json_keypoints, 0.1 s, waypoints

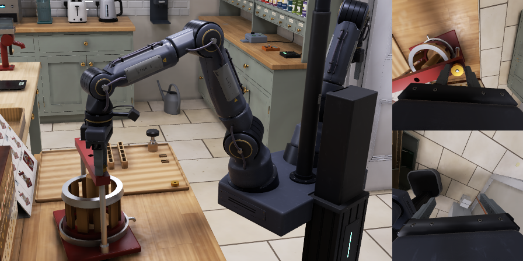R 182 -566 1166, 0 0 -100, 0 -100 0, 110. L 159 639 1135, 0 0 -100, -72 70 0, 38. Base. Camera -883 1291 1704, 68 -64 -36, -68 -73 3
{"right": {"points": [182.2, -566.6, 1286.3, 182.1, -501.5, 1166.4, 182.1, -631.5, 1166.3]}, "left": {"points": [158.9, 638.3, 1255.3, 138.5, 658.9, 1135.3, 179.9, 618.5, 1135.2]}, "base": [0.0, 0.0, 0.000]}

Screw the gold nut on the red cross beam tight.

{"right": {"points": [182.8, -567.6, 1285.7, 182.7, -502.5, 1165.8, 182.7, -632.5, 1165.7]}, "left": {"points": [158.5, 638.2, 1255.2, 151.4, 645.7, 1135.2, 165.6, 631.6, 1135.2]}, "base": [0.4, -0.3, 0.000]}
